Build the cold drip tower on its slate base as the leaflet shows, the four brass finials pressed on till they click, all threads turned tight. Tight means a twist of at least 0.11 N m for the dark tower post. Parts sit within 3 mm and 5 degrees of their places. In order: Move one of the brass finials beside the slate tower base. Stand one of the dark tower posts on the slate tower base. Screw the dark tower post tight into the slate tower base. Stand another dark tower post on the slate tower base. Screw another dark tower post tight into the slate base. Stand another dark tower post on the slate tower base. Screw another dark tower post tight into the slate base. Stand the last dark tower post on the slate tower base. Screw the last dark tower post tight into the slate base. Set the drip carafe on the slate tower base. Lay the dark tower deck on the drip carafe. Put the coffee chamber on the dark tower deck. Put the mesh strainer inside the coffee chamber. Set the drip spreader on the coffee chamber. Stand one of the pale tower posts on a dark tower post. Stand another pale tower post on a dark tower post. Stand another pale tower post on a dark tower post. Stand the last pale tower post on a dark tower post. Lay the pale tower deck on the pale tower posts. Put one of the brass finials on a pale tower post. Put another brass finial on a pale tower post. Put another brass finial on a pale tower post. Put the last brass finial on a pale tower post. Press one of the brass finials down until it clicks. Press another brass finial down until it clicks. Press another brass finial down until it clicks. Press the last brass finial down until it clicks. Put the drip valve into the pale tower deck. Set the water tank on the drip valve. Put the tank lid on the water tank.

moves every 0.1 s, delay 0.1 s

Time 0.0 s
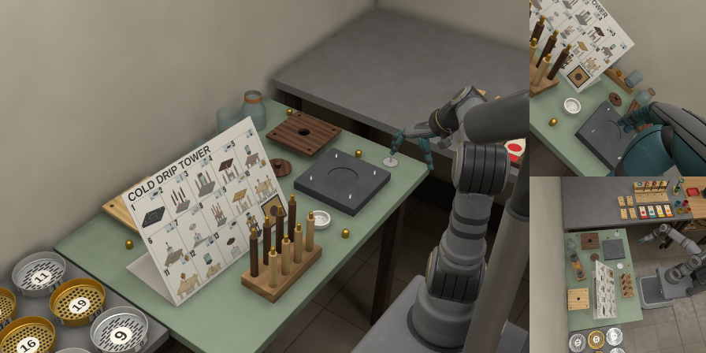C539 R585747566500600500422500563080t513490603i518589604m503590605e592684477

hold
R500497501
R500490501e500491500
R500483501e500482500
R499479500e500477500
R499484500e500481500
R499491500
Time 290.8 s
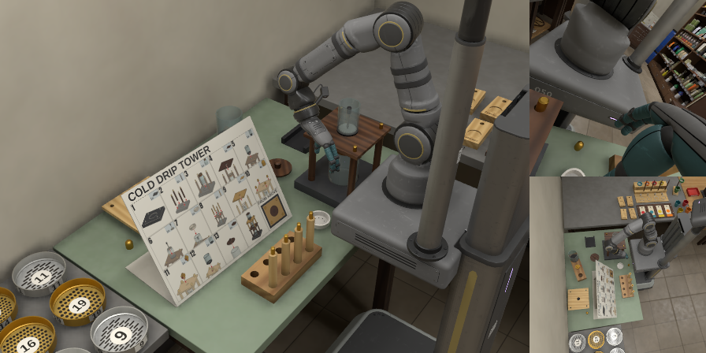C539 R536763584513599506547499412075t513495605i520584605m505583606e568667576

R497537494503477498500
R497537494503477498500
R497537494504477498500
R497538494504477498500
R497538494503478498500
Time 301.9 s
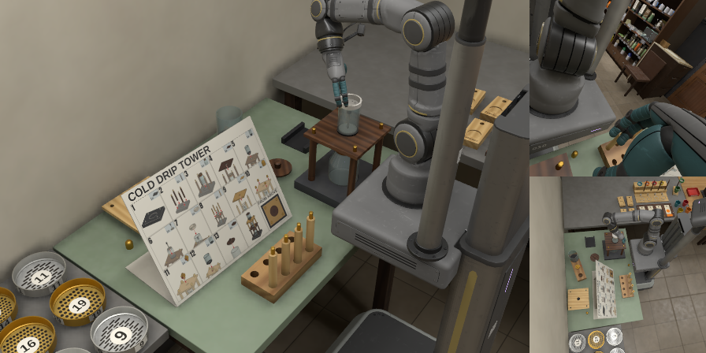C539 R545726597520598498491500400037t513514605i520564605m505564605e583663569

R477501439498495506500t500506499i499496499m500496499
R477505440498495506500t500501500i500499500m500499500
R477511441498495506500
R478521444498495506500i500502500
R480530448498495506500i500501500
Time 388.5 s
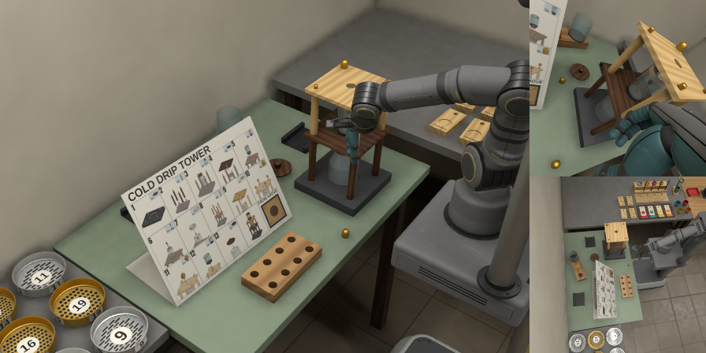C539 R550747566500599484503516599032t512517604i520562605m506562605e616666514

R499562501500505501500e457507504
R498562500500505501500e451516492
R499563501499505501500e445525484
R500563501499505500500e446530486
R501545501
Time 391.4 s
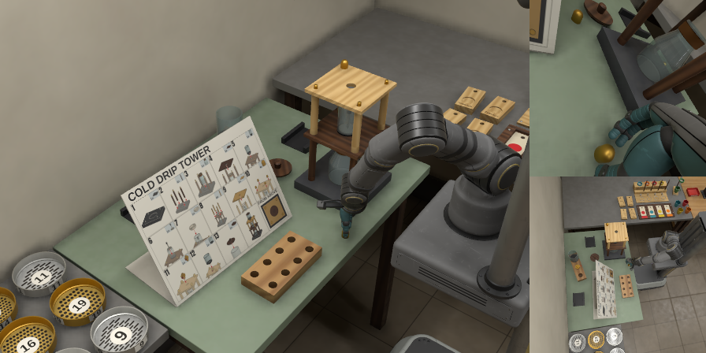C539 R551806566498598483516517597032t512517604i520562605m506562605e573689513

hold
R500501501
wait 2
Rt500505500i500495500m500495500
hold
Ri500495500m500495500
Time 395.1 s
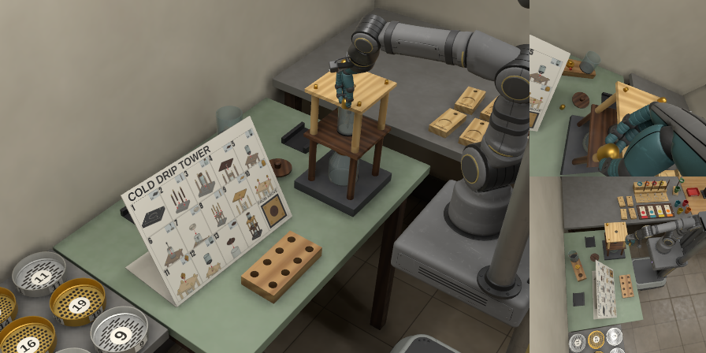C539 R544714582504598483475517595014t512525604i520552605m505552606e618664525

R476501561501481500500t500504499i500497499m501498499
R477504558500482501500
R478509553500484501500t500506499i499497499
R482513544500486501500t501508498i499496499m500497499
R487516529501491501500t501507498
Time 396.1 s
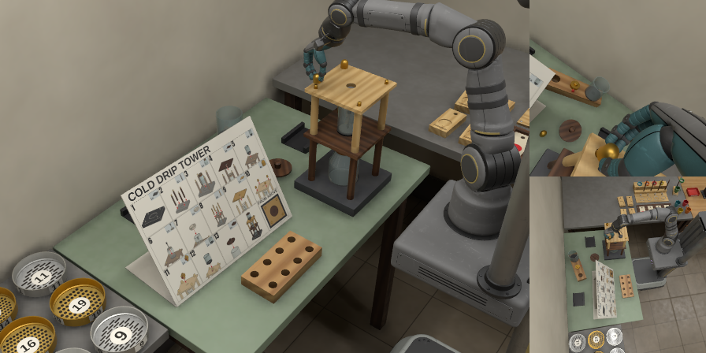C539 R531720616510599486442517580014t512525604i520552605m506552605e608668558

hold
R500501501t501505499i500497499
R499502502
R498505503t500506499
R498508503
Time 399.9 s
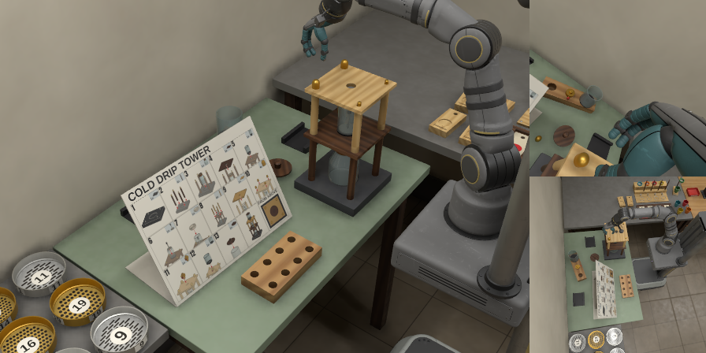C539 R530702617510599488440515578031t512517604i520562605m505561605e606669560

R512439512504492500500
R524449521506488501500
R534460530508486502500
R543475538509484502500
R548486542509483502500e527499513
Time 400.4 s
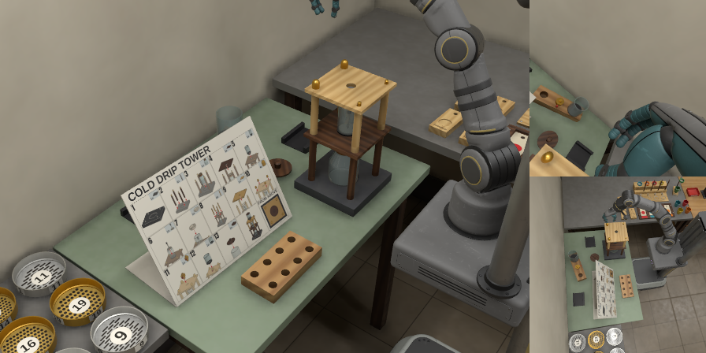C539 R537677623509599496430509571031t512517604i520562605m505561605e601673566

R549496543510482503500e535497511
R550503543510482503500e536498509
R547513541510482503500e536498504
R543525538509483503500
R534540531508485503500
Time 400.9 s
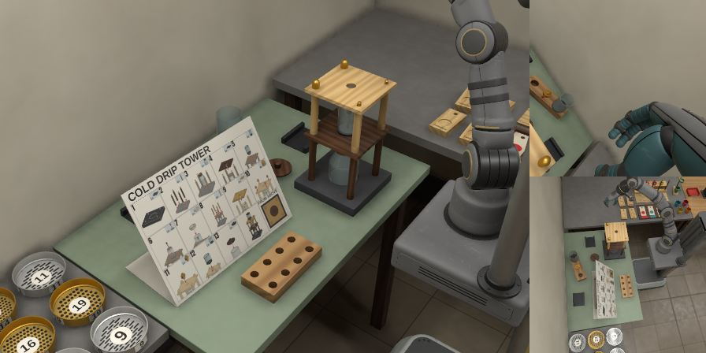C539 R558675642504599513413497550031t512517604i520562605m505561605e615672570

R526552522506488502500
R515560512504492502500
R507564506503495501500
R502566502502496501500
R501566500502496501500
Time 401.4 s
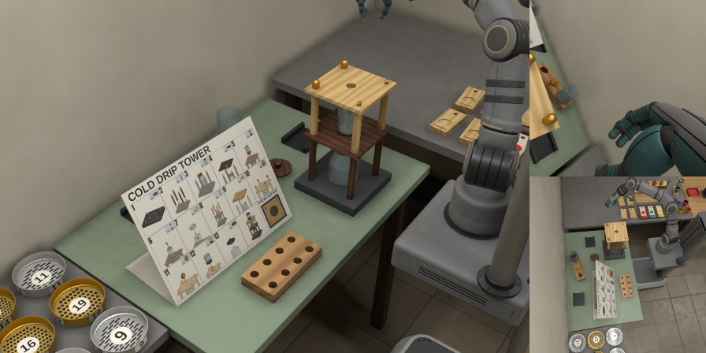C539 R568698652497598522406490534031t512517604i520562605m505561605e627670566

R501566500501496501500
R500566500501497501500e516508510
R500566500501497501500
R499566499502497501500
R500566499502496501500
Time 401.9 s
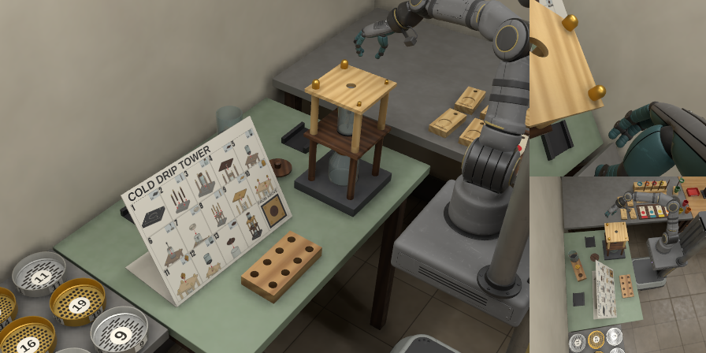C539 R569727652495597524405488528031t512517604i520562605m505561605e633672568

R500566499502496501500
R500566500501496501500
R500566500501497501500
R499566500502497501500
R500566500502497501500
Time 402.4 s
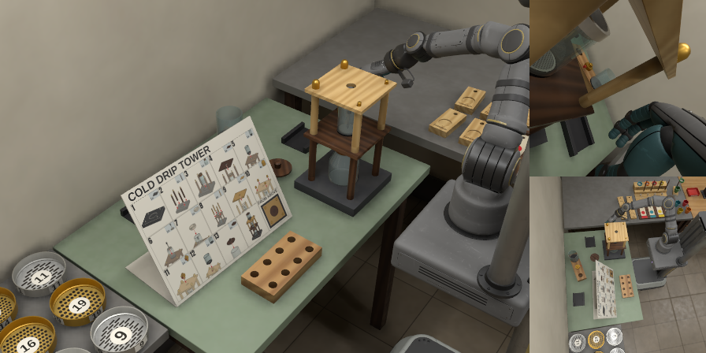C539 R569753652492596526404486523031t512517604i520562605m505561605e640682579

R500565500502496501500
R500565499501496501500
R500562499501497501500
R500558500501498501500
R500546500
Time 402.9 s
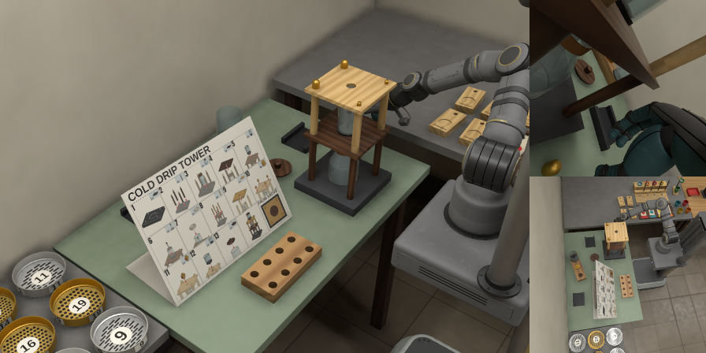C539 R569785652488595528403483517031t512517604i520562605m505561605e646701591

R500533500501499500500
R500518500
hold
R500502500
hold
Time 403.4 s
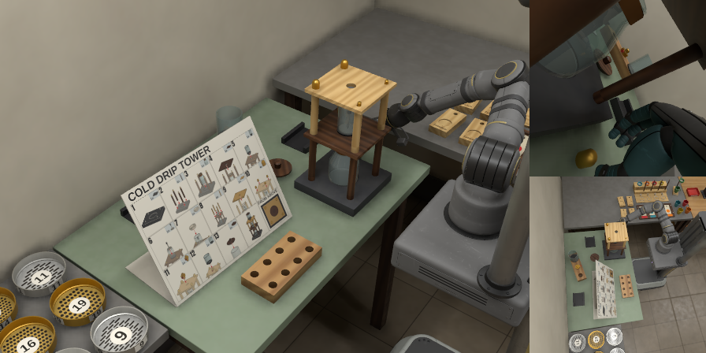C539 R569799652487595529403482515031t512517604i520562605m505561605e647713594

hold
R499503500
R499507500
R499514500
R499518501
R500517501
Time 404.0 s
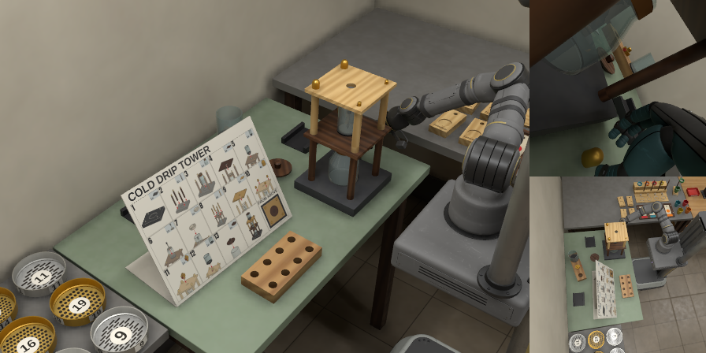C539 R568803652487595529403483515031t512517604i520562605m505561605e647715595

R500513500
R500507500
hold
hold
hold
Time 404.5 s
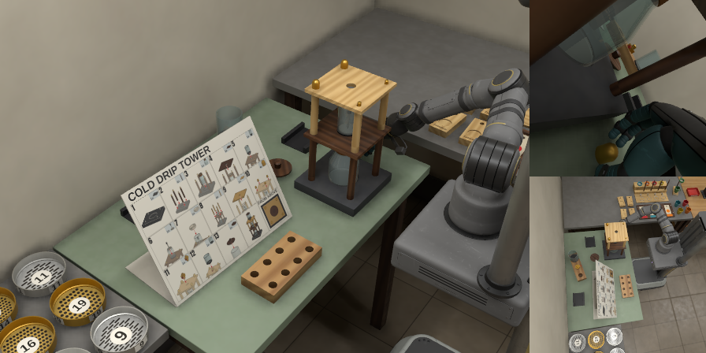C539 R568807652487595529403483515031t512517604i520562605m505561605e647719596

hold
hold
R499500500
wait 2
Rt501505500i500495500m500495500
hold
Ri500495500
Rt500504500i500495500m501495500
Rt500503500i500495500m501496500
Rt500503500
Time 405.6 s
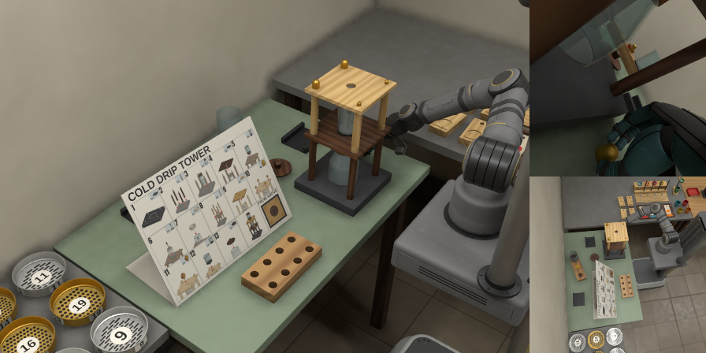C539 R568807652487595529403483515021t513522604i520556605m505556605e647719596

Rt500503499m500498499
Rt502518494i499492497m499491496
Rt503530487i498485494m499485493
Rt504531485i497484493m499485492
R500496499t503529486i497485494m499486493
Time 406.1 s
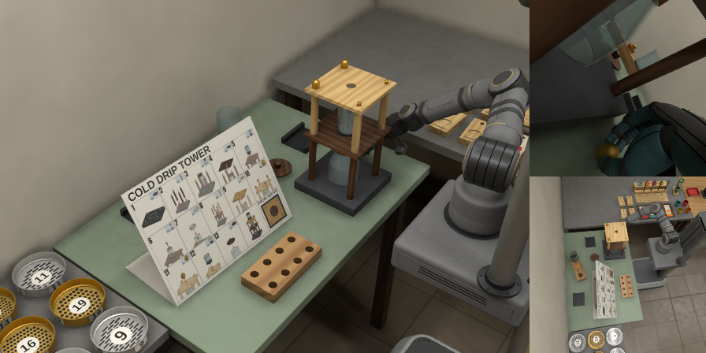C539 R568807652487595529403483515012t513527604i520552605m505552604e647719596

R500490499t502525489i497486495m499487494
R500477500t502522491i498488496m499489496
R500463501500499500500t501518494i499490497m499491497
R500450501499497500500t500513496i499493498m499493498
R500441501499495500500t500509497i499495498m499495498
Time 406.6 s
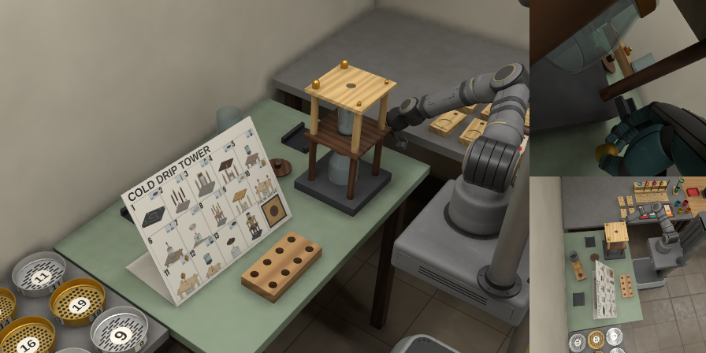C539 R568800652487595529403482515012t513527604i520552605m506552605e647714595

R499435500500494500500t500506498i499496499m500496499
R499433501500494500500t500504499i499497499m500497499
R500433500500494500500
R500434501499493500500t500506499i499496499
R500434501500493500500t500507498
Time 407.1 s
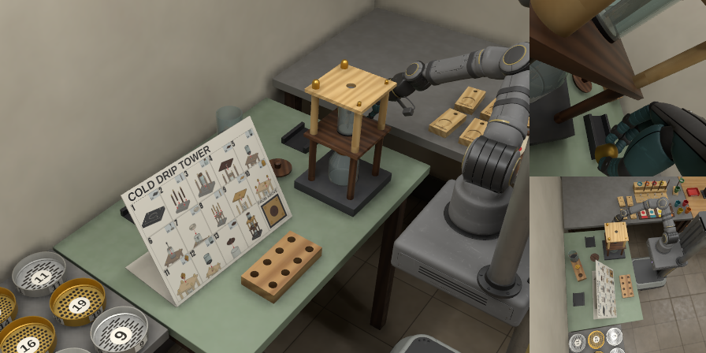C539 R568773652485595527402483507014t513525604i520552605m505552605e647697588

R500433501500493500500t500509498i499495499m500496499
R500433501500494500500t500508498
R500433501500494500500
R500434500500493500500t500506499i499497499
R500434496500491501500t500505499m500497499
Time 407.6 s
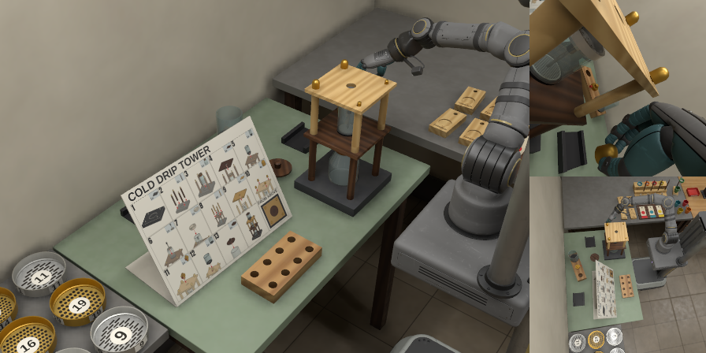C539 R569743652483595526401483497014t513525604i520552605m505552605e645686580

R502438489499489501500t500504499i500498499m500498499
R506444481499485500500t500503499m500499499
R508456473500483500500i500499499
R509470468500481500500t500502500i500499500
R509484469500483500500t500506499i499498500m500498500
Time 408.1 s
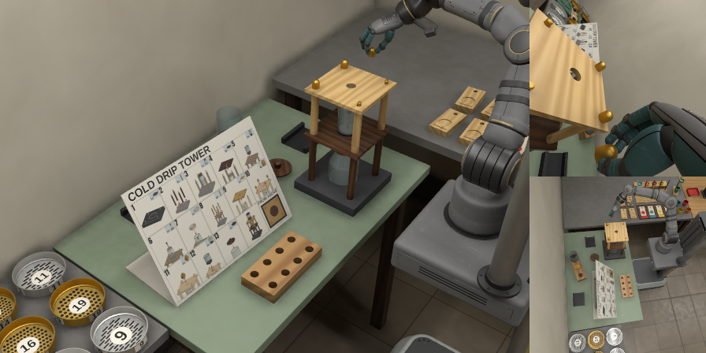C539 R570717646478595522404483479015t512524605i520552605m505552605e643681576

R507493474499486500500t500510497i499496499m500496498
R506499476499488500500
R507502473499487500500t500507498m500496499
R509505468500485500500t501505499i500497499m500497499
R510510465500483500500t501507498i499496499m500496499
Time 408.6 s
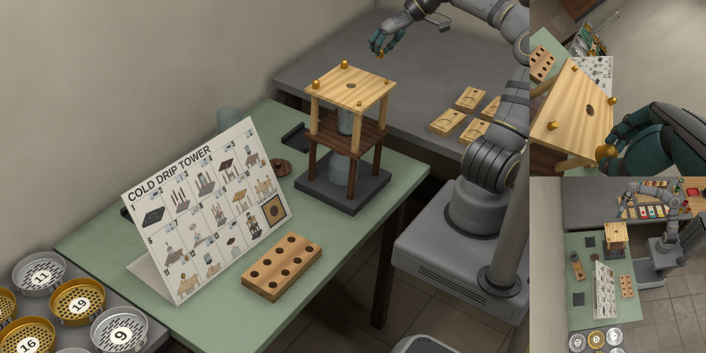C539 R573713633474595516411483459014t512526604i520552605m505552605e646680572

R508514470500485500500e510499490
R505517480499490500500t501507498i499497499
R502514490t501506499m500497499
hold
R500503500
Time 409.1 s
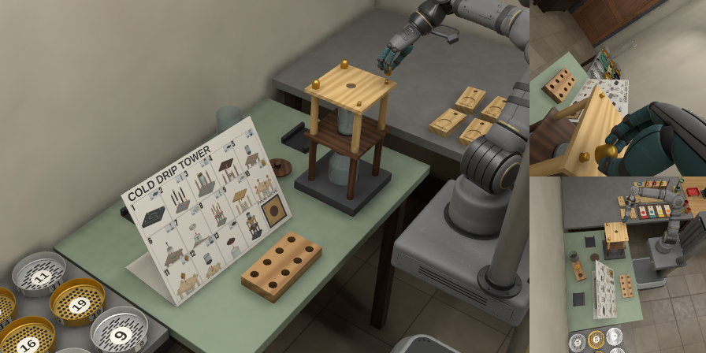C539 R577718622471595511420482443014t513525604i520552605m506552605e651679568

hold
Rt500505499i500498500
Rt500503499m500498500
R499501500i500499500m500499500
R500505500t500502499
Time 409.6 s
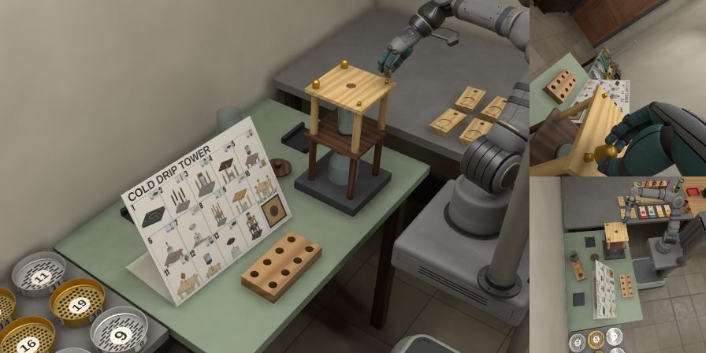C539 R577719622471595511420482443015t513525605i520552606m506552606e651679568

R500508500
R500510500
R500510501
R500510501t500505499i499498499m500498499
R500508500t500506499i499497499m500497499
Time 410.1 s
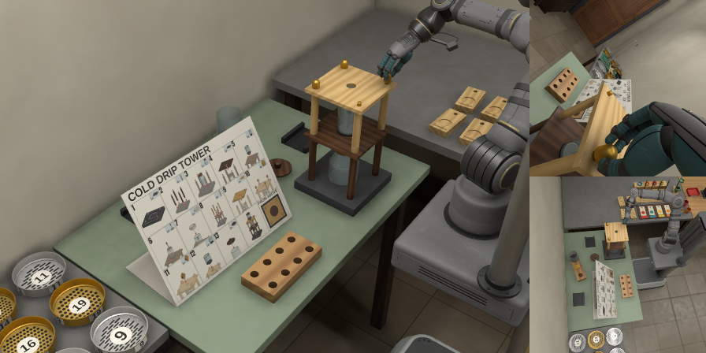C539 R577723622471595511420482443015t513524604i520552606m506552606e652680569

Rt501507499
Rt501508498i500496499m500496498
R499501501t501507498
Rt501505498i500497499m500497498
Rt501504499
Rt500502500i499499500m500499500
Rt500501500i500501500m500500501
Rt500499500m500501500
Ri500502500m500502500
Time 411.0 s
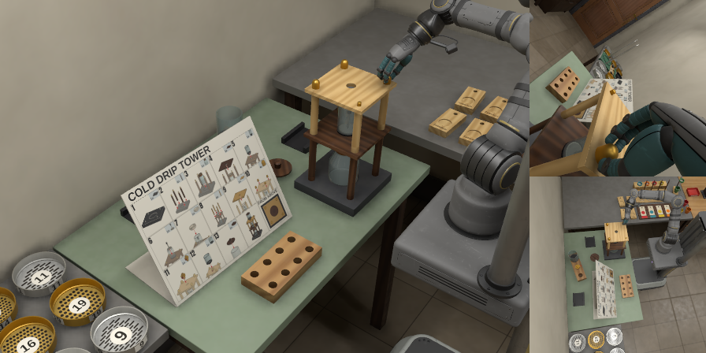C539 R577724622471595511420482443016t512524604i520553605m506553606e652681569

Rt500498500i500502500m500502500
Rt500497500i500503500m500503500
Rt500493500i500508500m500507500
Rt500494500
hold
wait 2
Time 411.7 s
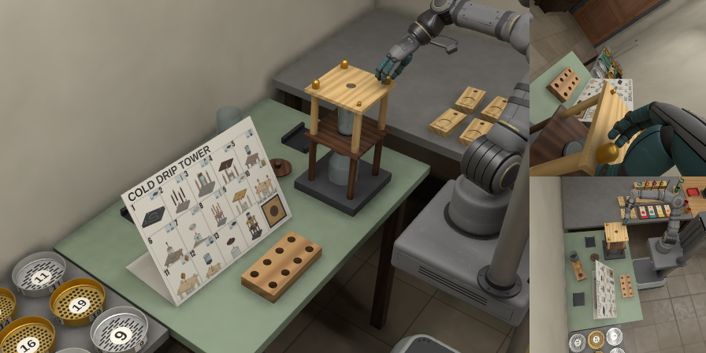C539 R577725622471595511420482443031t512517604i520561605m506561605e652681569

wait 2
R500499501
R500495501
R499489500
R497481500
R493473499500501500500
R483473498500504499500
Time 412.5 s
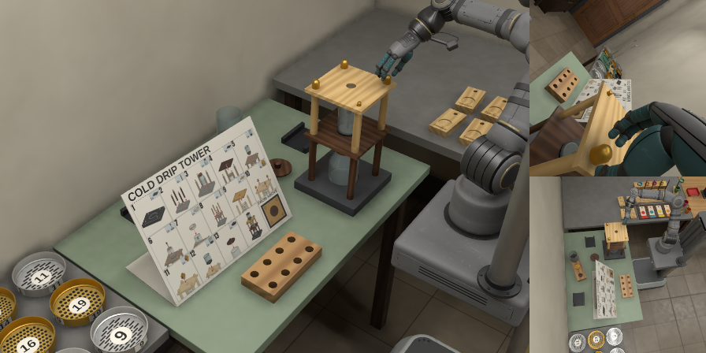C539 R577721622471595511420482443032t512517604i520562605m506561605e651680568

R469481496499509498500
R457491495498514497500
R449496494497519497500
R448499494497521498500
R449499493497522498500
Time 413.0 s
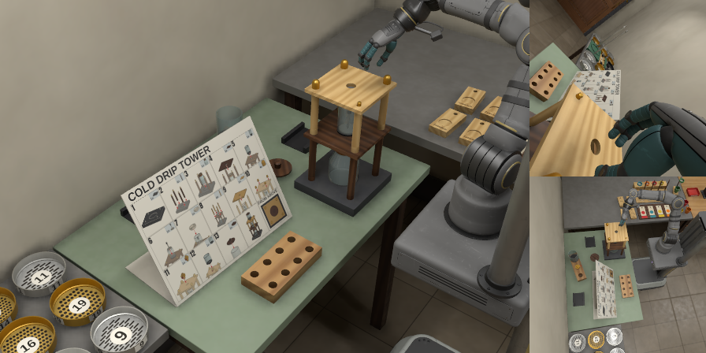C539 R564714620476596513412484456032t512517604i520562605m506561605e644674566

R451500494497523498500
R452500495496523497500
R452501495496523497500
R453500495496523498500
R454500495497523498500
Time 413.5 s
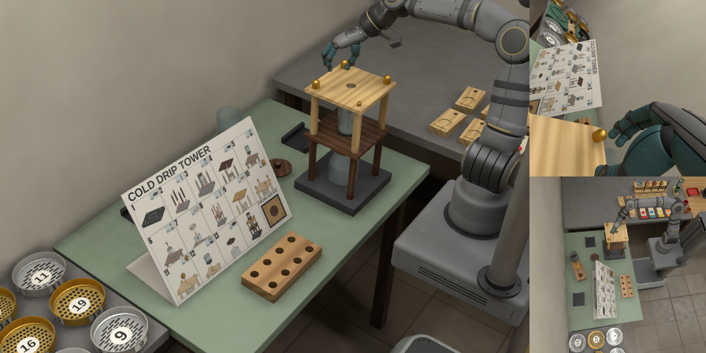C539 R542714617485598514402487489032t512517604i520562605m506561605e630668561

R454500496497522498500
R454501496497522498500
R455505496497523498500
R457510496497523498500
R459517496496523498500
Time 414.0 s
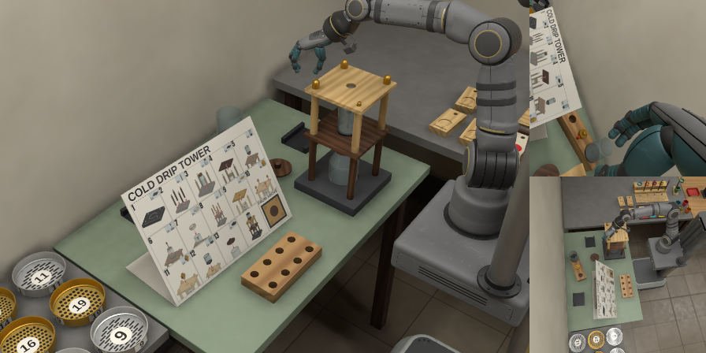C539 R522714615493599512403491523032t512517604i520562605m506561605e615667560

R463528497496522498500
R468541498496522498500
R476553498497520498500
R485561499498516499500
R494565500498513500500
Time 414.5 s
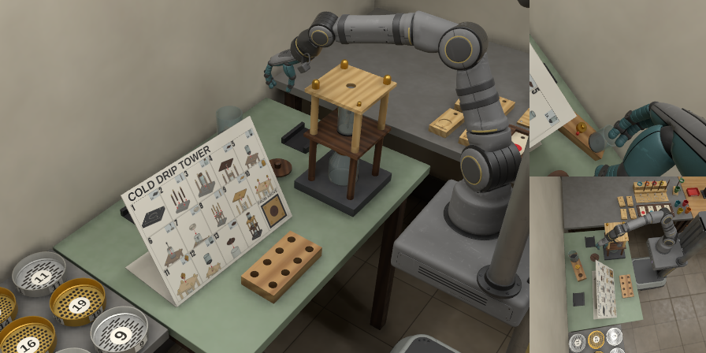C539 R507728613499600507416496554032t512517604i520562605m506561605e601672564

R499566501498511500500
R501566501498510500500
R501566501499509500500
R501566501499509501500e473519502
R501566500499510501500
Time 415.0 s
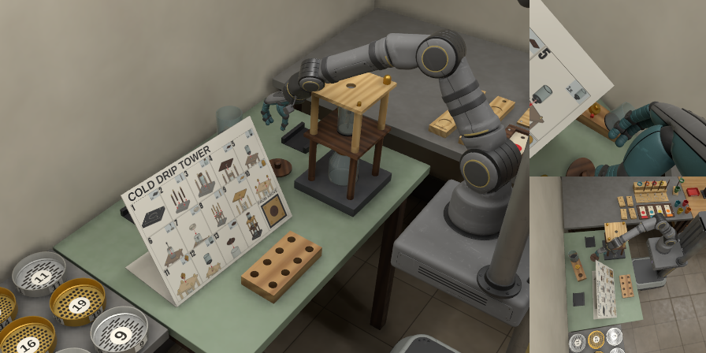C539 R505757613501600504427498568032t512517604i520562605m506561605e590677565

R500566500498510501500
R500565501498510500500
R500563501498509500500
R501558501499508500500
R501548501
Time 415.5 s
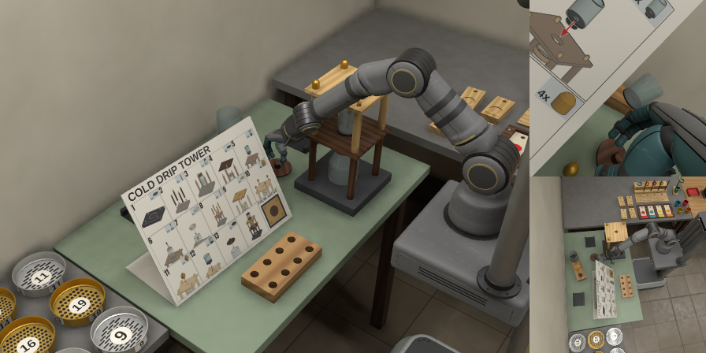C539 R505786613501600501437500578032t512517604i520562605m506561605e576689563

R501534501
R501521501
hold
hold
hold
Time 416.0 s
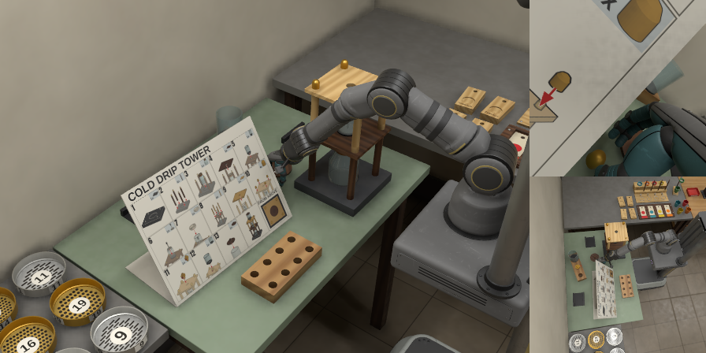C539 R505801613500600500441500580032t512517604i520562605m506561605e567699560

R500499500500501500500
hold
hold
hold
R501503501
R501507501500500501500
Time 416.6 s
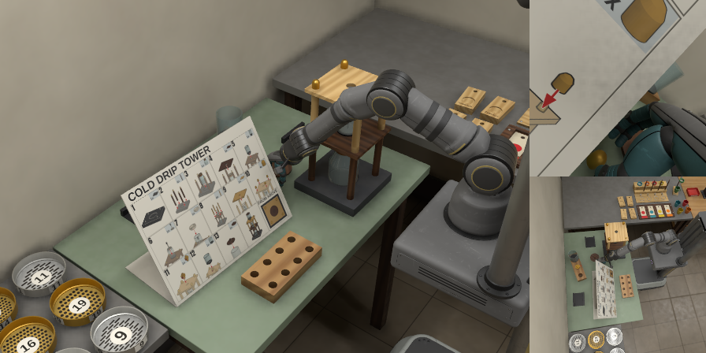C539 R505801613500600500441500581032t512517604i520562605m506561605e567699560

R501513501
R501517501
R501516501
R501513501
hold
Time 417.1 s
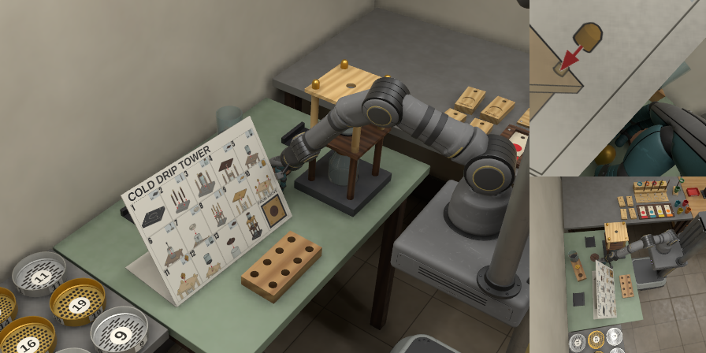C539 R506806613500600500441500581032t512517604i520562605m506561605e564703558

hold
R500500500
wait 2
Rt501505500i500495500m499494500
hold
Ri500495500
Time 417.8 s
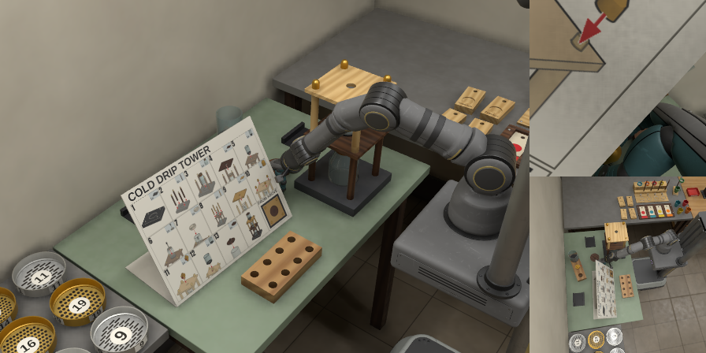C539 R505808613500600500441500581031t512517604i520561605m506560605e563705557

Rt500504500i500494500m500495500
Rt500504500
hold
Rt500499500
Rt501511497i499494498m500493497
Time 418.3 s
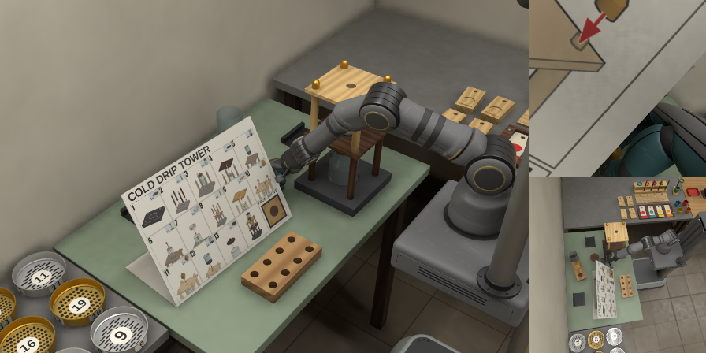C539 R505808613500600500441500581017t513524604i520553605m505553606e563705557

Rt502520493i498490496m500489495
Rt501512496i499494498m500494497
R500496501
R500490501t501512496i499494498m499494497
R500479501t501513496m499493497
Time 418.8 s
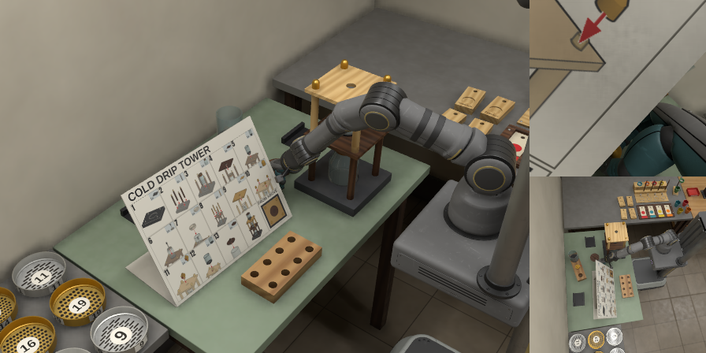C539 R505808613500600500441500581013t513526604i520551605m506551605e563704557

R501465500500502500500
R501452500500504500500
R501442500500506500500e530462512
R500437501499507500500e531464509
R500435501499508500500t501515495i499493498m500492497e529468505
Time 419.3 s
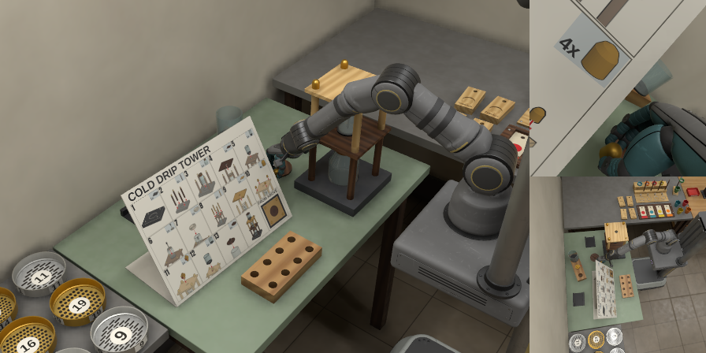C539 R505793613499600500445499583012t513526604i520551605m505551604e571693560

R500435500499509500500t501516495i499492498e525472498
R501435500500509499500e523476495
R501435500500509499500t501517494i498492497e520479494
R500435501500509500500t500514495i498493497m500493497
R500435500500509500500t500511497i499495498m500494498
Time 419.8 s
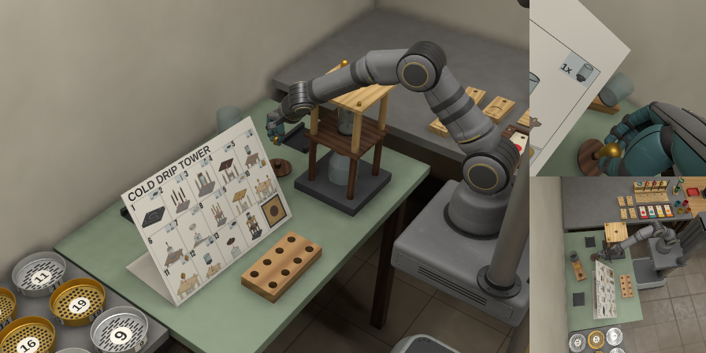C539 R506764613500600500456500590012t513526604i520550605m505551605e582681560

R500435501500509500500t500509498i499496499m500495499
R502435500500509500500t500508498
R503435499499510500500t501507498i499497499m500496498
R509438497500513500500t501505498i500498499m500497498
R518444495500517499500t500504499i500499500m500498499
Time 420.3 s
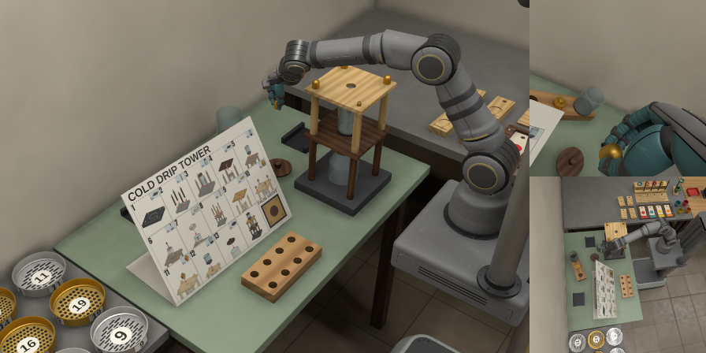C539 R506735613499600500469500595013t512525604i520550605m506551606e587675556

R527455492500520499500
R534466490500522500500t501509498i499496499m499495498
R538478488500522500500t501513496i499494498m499493497
R540487487500522500500t501512497
R542493487500522499500t501511497
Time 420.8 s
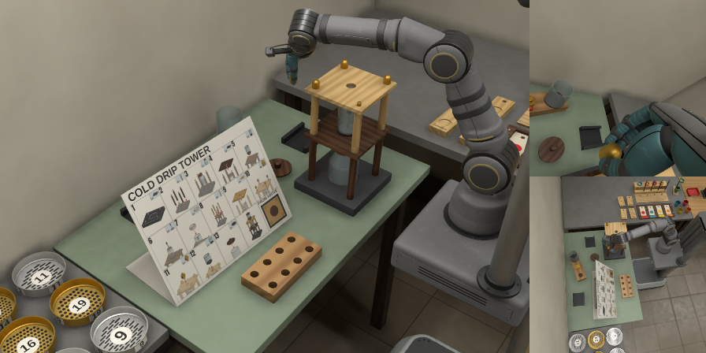C539 R517716609499600500498500600013t513525604i520551605m505551605e593670551

R543497487500523499500t501510497m500494498
R544499487500523499500t501509498i499496499
R543501486499523499500t501508498m500495498
R543503486499523499500t500507498i499497499m500496498
R543504486499523500500t500506499m500497499
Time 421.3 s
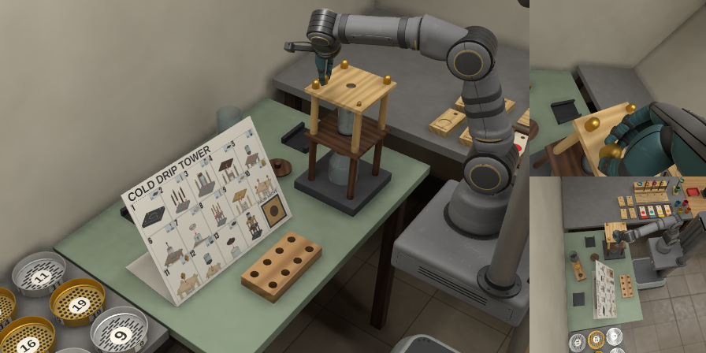C539 R536714603500600500532500595013t513525604i520550605m505551605e602666545

R542507487500522500500t500504499i500498499
R539510488500520499500
R531514491500516499500t500504499i500499500m500498499
R520516495500510499500
R509513498t500505499
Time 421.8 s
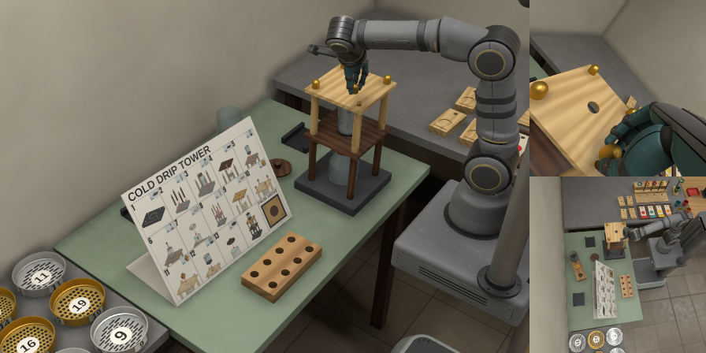C539 R553717597500600500559500580014t513524604i520550605m505551605e611663541

R503508500m500497499
hold
Rt500504499
Rt500503499m500498499
hold
